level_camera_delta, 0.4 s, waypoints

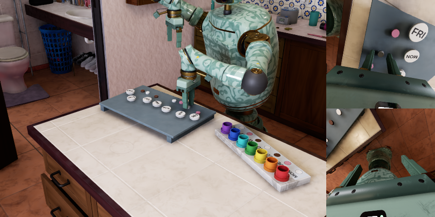R 49 477 1692, 0 100 0, -34 0 94, 110. L 100 646 1346, 1 100 0, -60 1 -80, 34. Base. Camera 701, 0 44 90, 100 1 0

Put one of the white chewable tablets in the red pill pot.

R500500500 L500505500500500500500 B500500500
